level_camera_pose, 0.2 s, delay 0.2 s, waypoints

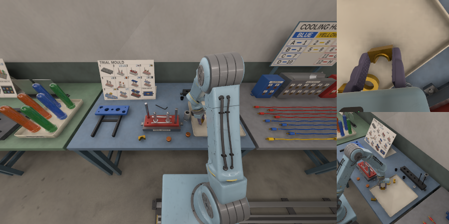R 210 585 452, 31 93 -21, -57 0 -82, 39. Base. Head 0 47. Camera 616, 0 73 68, 100 0 0
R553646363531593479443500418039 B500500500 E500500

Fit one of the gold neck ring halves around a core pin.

R544611363526594477431501427030 E499500
